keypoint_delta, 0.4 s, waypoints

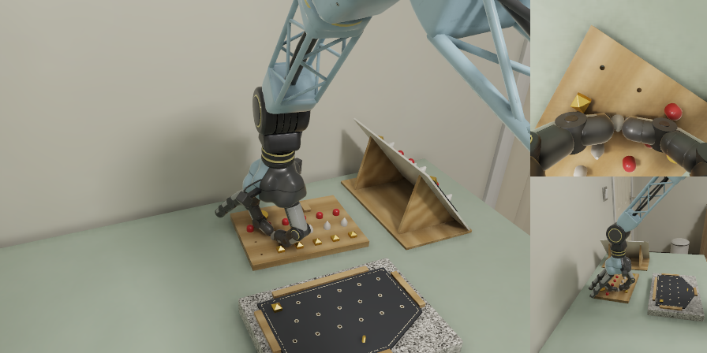R 15 619 801, -4 100 4, -73 -6 68, 7, tips 0 -17 158, 30 121 160, 0 13 160, -30 121 160. Camera 640, 0 52 86, 100 0 0

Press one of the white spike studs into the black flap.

R501485499494500504504500495t500506497i500488509m500490495r500488509
